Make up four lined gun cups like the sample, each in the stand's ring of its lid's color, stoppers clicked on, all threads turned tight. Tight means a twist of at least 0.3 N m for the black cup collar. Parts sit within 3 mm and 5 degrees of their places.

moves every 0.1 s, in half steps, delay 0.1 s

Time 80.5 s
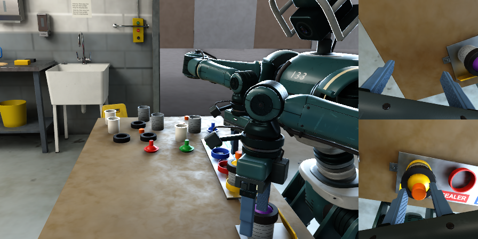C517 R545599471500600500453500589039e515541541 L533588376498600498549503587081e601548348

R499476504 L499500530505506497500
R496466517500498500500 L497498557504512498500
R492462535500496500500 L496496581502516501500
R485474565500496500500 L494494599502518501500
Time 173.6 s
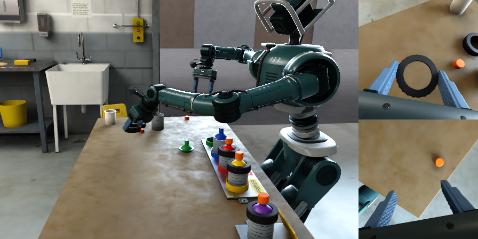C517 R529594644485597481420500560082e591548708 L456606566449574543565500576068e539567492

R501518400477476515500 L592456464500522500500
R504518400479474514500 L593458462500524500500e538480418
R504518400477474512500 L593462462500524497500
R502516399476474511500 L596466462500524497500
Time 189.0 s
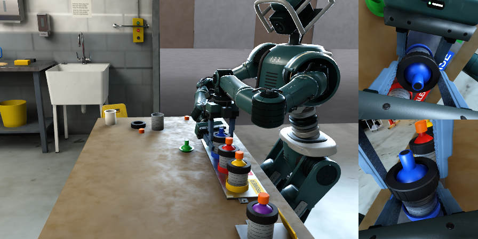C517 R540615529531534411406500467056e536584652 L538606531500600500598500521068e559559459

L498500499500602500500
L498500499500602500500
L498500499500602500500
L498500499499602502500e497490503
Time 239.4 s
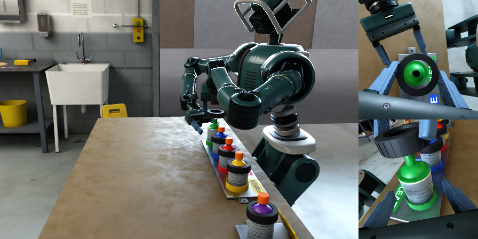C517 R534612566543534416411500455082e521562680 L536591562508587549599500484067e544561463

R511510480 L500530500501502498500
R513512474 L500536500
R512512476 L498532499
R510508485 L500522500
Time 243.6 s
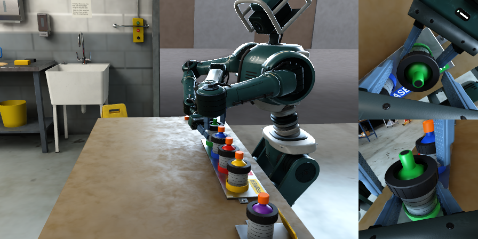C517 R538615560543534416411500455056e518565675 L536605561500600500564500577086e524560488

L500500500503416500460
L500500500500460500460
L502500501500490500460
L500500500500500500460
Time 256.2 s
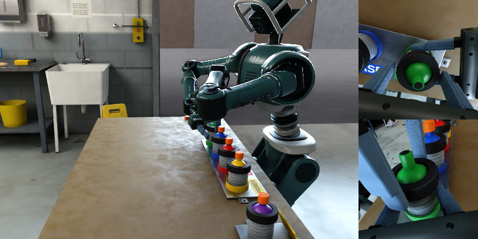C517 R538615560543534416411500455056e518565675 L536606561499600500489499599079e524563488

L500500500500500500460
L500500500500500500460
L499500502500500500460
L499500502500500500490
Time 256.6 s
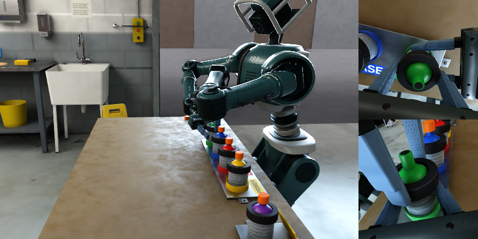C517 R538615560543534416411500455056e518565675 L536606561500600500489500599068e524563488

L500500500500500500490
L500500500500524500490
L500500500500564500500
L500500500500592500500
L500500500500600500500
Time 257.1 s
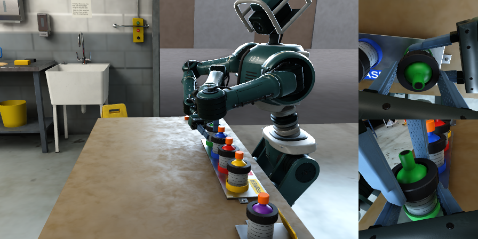C517 R538615560543534416411500455056e518565675 L536606561500600500512500599068e524563488

L500500500500602500500
L500500500500602500500
L500500500500600500500
L500500500500600500500
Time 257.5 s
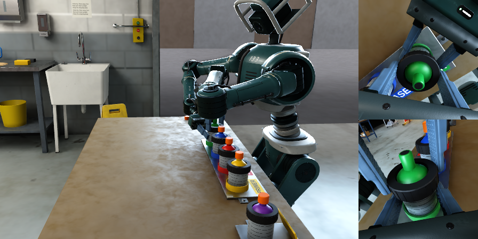C517 R538615560543534416411500455056e518565675 L536606561500600500578500563068e524562487

L500500500500600500500
L500500500500602500500e498486499
L500500500500602500500
L500500500500602500500
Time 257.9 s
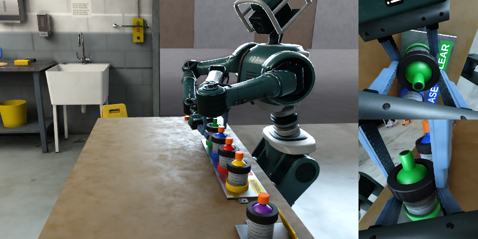C517 R538615560543534416411500455056e518565675 L536606560501600500598500482068e524559487

L500500500500602500500
L500500500500600500500
L500500500500600500500
L500500500500602500500
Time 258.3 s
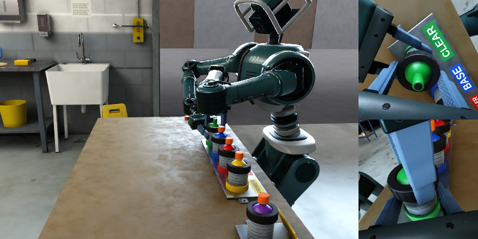C517 R538615560543534416411500455056e518565675 L536607560501600500565500424068e524559487

L500500500500602500500
L500500500499600502500
L500500500499602502500
L500500500500602500500
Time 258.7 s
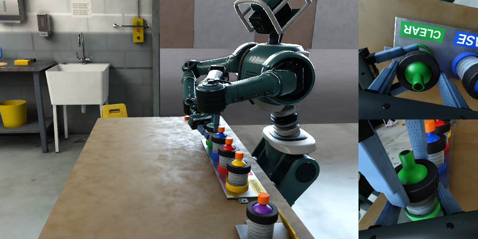C517 R538615560543534416411500455056e518565675 L536607560500600500494500400068e524558488

L500500500500602500500
L500500500500600500500
L500500500500578500500
L500500500500538500500
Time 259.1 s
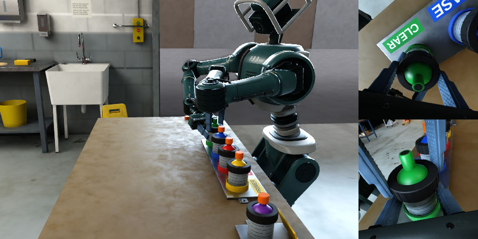C517 R538615560542534416411500455056e518565675 L536607561500600500427500432068e523557488

hold
hold
R502500501500494500526 L500500500500506500516
hold
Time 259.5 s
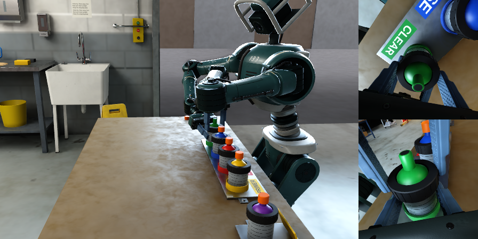C517 R537615560541534416410500456056e519565675 L536607561500600500417500444068e523557487

hold
hold
hold
hold
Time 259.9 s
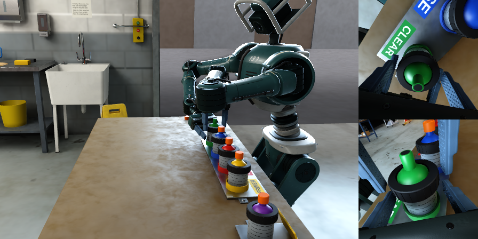C517 R538615560543534417411500454082e518565675 L536607560500600500416500446084e524557487

hold
hold
R495494509 L500484500500498500500
R489488520500500503500 L500470500500490500500
R485484531508502506500 L501466498500468500500
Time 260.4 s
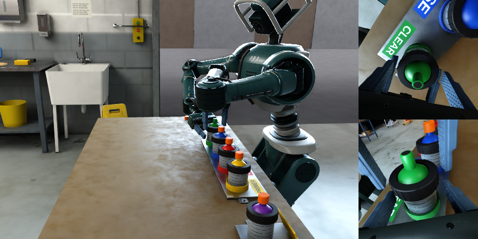C517 R537614561543534417411500454082e519565675 L536604560500600500417500444084e523556487

R483486543516504508460e502428520 L501468496500446500500
R480492556525504510460e504410521 L498470493500434500500e502474494
R479500568531504512461e512404517 L499474492500428500500
R475504585533504514500e525406526 L499478489500426500500
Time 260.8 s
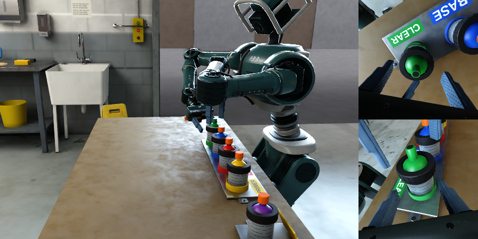C517 R533612572538549422410500457065e520551680 L536597560500600500447500415084e523551487

R473508597533504514500e538420533 L500480484498428499500
R475510601533504514500e547442544 L497480482498428499500
R477510598531504512500e552466547 L496482479500428500500
R474512595533504514500e550480543 L497484475500426500500
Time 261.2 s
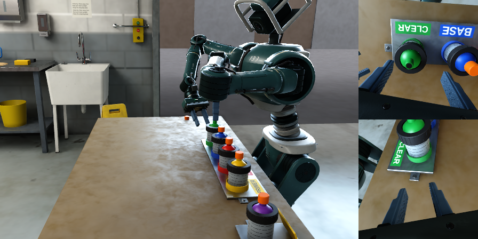C517 R526614596527572437408501461039e531532691 L535592555500600500507500400084e526546482

R475512594535504513500e548490539 L497486472500426500500
R475512594535504513500e546502535 L497488469500426500500
R475512594535504513500e548516539 L497490466500428500500
R475510594537504512500e545526537 L496492463500428500500
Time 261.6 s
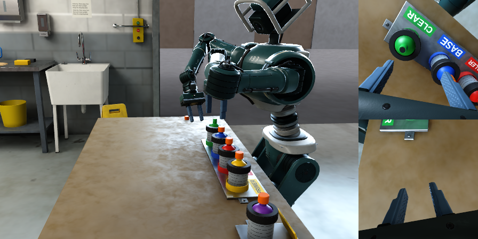C517 R521616617517588456407501465039e543533700 L535589549501600500559500419084e532544475

R474510595537504512500e542532531 L494494459499428502500
R474510598537504512500e540536527 L494496457499428502500
R474508598537506512500e536536522 L494498457500428500500
R475508594535506511500e530532517 L496500458498428499500
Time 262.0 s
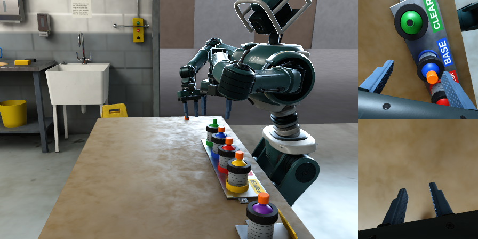C517 R515617637508598481405502469039e552540707 L533588539500600500593500463084e540543465

R479506586534504509500e526526516 L496500458498428499500
R484504564526504506500 L494500459500428500500
R491504539517502504500 L494502459499428502500
R495502519 L496500458499426502500
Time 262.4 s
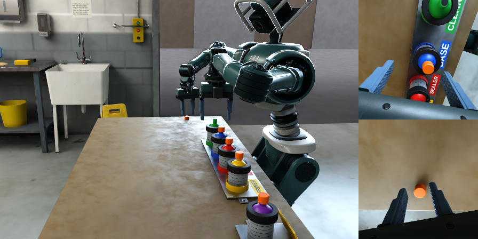C517 R512618651503600498404502472039e556543709 L533589531501600500599499511084e547542460

L494498459500426500500
L494500459500428500500
L494500459500428500500
R500500500 L494500459499428502500
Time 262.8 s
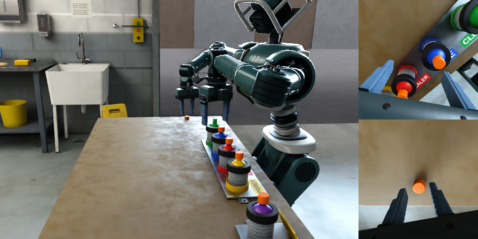C517 R512618652502600501404502472039e556544709 L531589522500600501578499563084e557543454

L496500461499428502500
L494500459500428500500
L494500459500428500500
L494500459500426500500
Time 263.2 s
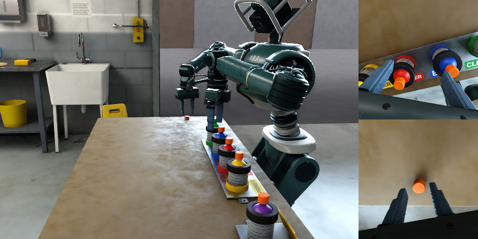C517 R512618652502600501404502472039e556544709 L530588513500600501533499595084e567545449

L494500459499428502500
L494500459497428500500
L496500461500428500500
L494500459500428500500
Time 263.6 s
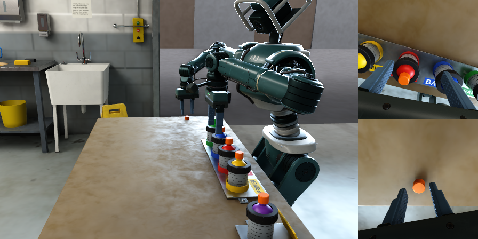C517 R512618652502600501404502472039e556544709 L529589503500600501470499596084e577546447

L494500459500428500500
L494500459499428502500
L496500461499428502500
L496500461500426500500
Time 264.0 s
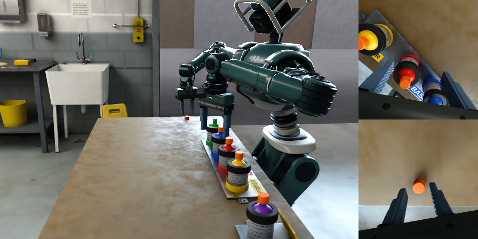C517 R512618652502600501404502472039e556544709 L528589495499600500429499570084e582547446

L494500459500426500500
L494498459500428500500
L494498459497430500500
L496500458497428500500
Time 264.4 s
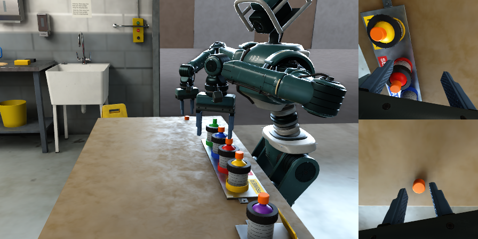C517 R512618652502600501404502472039e556544709 L527588484500600500401500515084e589547445

L496502461500428500500
L496500461500428500500
L495498462499430502500
L496500471499446502500
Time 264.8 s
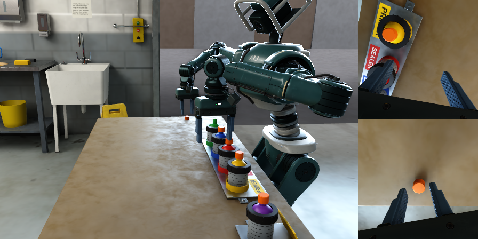C517 R512618652502600501404502472039e556544709 L526588476500600500408500461084e592548445

L496500479500464500500
L499500489500482500500
L500500497500494500500
hold
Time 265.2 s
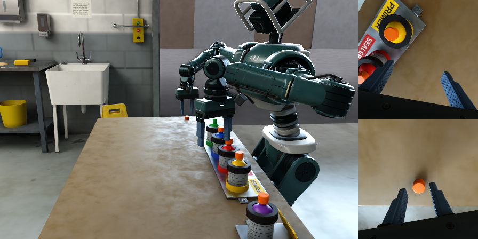C517 R512618652502600501404502472039e556544709 L526588472500600500416500445084e593548445

hold
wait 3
L500500503
hold
hold
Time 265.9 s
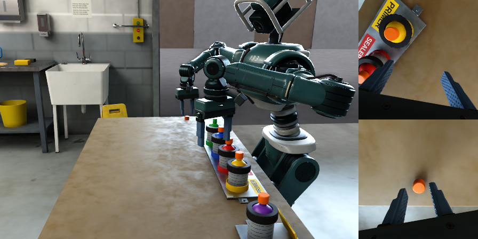C517 R512618652502600501404502472039e556544709 L526588473500600500416500445084e593548445

hold
R499512502500502503500
R499524502499502504500
R499530502499502504500
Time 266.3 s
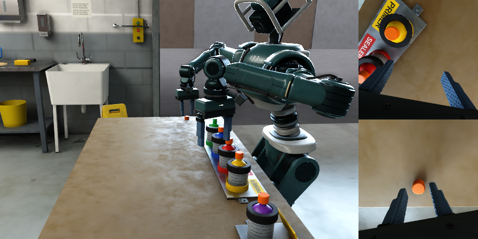C517 R512620652501600501404501472039e556544709 L526588473500600500416500445084e593548445

R497528503e500514503
R500516503
R502506501
hold
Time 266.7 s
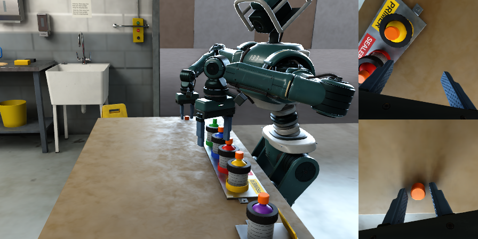C517 R511625653500600500404500473039e556546709 L526588473500600500416500445084e593547445

R500500500500500500461
hold
hold
hold
hold
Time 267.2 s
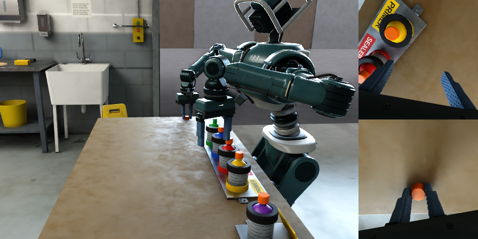C517 R512625653500600500404500473023e556546709 L526588473500600500416500445084e593547445

hold
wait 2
R500488500
R500476497
R505470481
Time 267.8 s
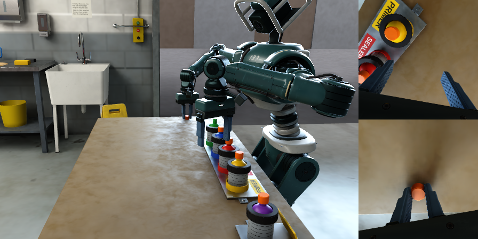C517 R511623653500600500404500473023e557546709 L526588473500600500416500445084e593547445

R510466462
R516464439
R523464418
R526466411
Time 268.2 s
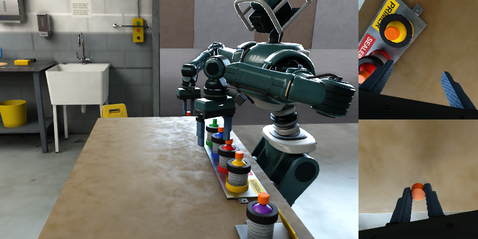C517 R514616645499600500404499473023e552544707 L526588473500600500416500445084e593547445

R526470408e424470448
R526472405e421464438
R526472405e423466427
R525472406e428470421
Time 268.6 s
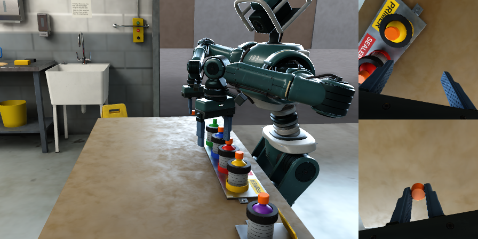C517 R519609624499600500404500473023e535537696 L526588473500600499416500445084e593548445

R525472406e433474412
R525472406e441474408
R526472408e451474406
R526472408e459474402
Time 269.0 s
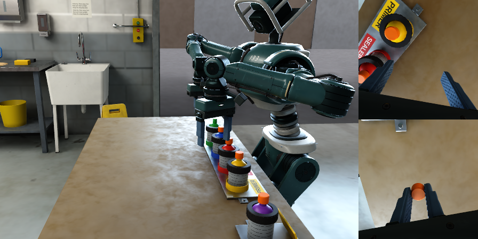C517 R526602600500600500404500473023e517529671 L526588473500600499416500445084e593548445

R525472406e467476398
R526472405e475480397
R526472408e486480401
R523474415
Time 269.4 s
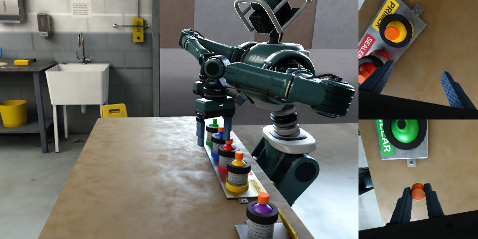C517 R532596580500600500404500473023e512524648 L526588473500600499416500445084e593548445

R519476426498500499500 L500500500
R514484447
R510492469
R503496487 L500500500
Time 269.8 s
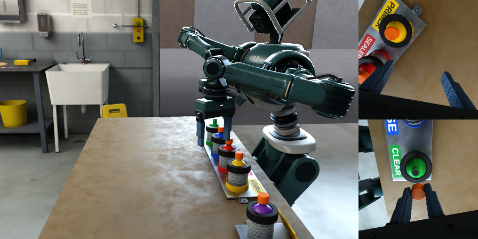C517 R536592565500600500404500473023e511522635 L526588473500600500416500445084e593548445

hold
R500500500
hold
R501502498
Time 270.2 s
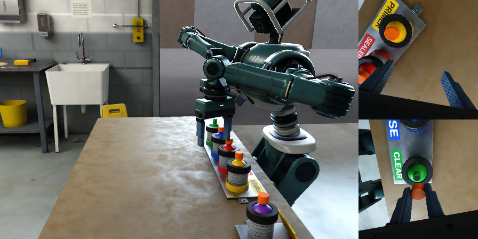C517 R536591564500600500404500473023e511522635 L526588473500600500416500445084e593548445

R502504491
R503510484
R503514484
R502516488
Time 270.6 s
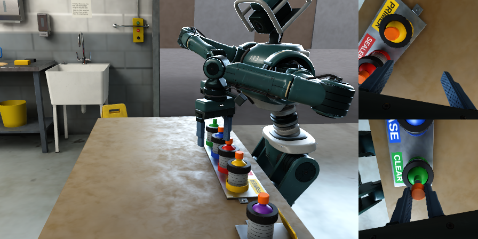C517 R536593562500600500404500473023e511523633 L526588473500600500416500445084e593548445

R501518496
R501520498
R500520500
R500522500
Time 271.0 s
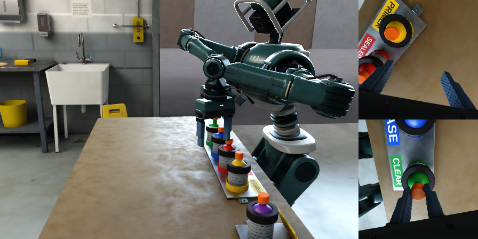C517 R537597561500600500404500473023e511525631 L526588473500600500416500445084e593548445

R500520500
R500516500
R499520502
R499524502
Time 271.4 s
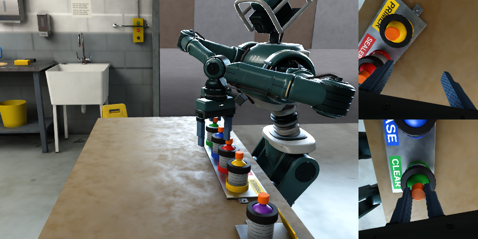C517 R537599561500600499404500473023e510526630 L526588473500600500416499445084e593548445

hold
R499520502
R499510502
R499500502
R499492502
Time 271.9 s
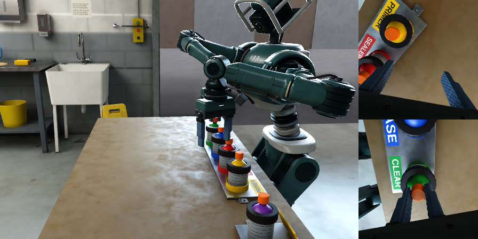C517 R537599561500600499404500473023e510526630 L526589473500600500416500445084e593548445

R500486500
hold
R500496500
hold
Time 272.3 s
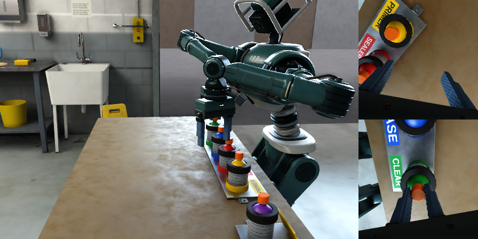C517 R537598561500600500404500473023e511526630 L526588473500600500416500445084e593548445

hold
R500506500
R500514500500500500516
hold
hold
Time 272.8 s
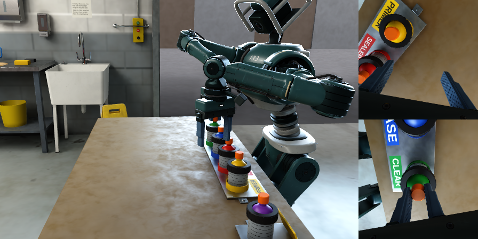C517 R537599561500600500404500473024e510526630 L526588473500600500416500445084e593548445

R500500500
R500498500 L498500499500500500506
R500488500 L493494497
R499472502500500500540 L486486491
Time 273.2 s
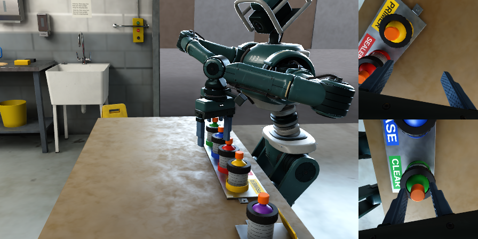C517 R537599561500600500404500473039e510526630 L525588473500600500416500445087e593548445

R494450513500500500540 L477472484
R492434529500500500540 L469458475
R489428545500500500540e513462557 L475442467
R487432551500500500532 L488432461
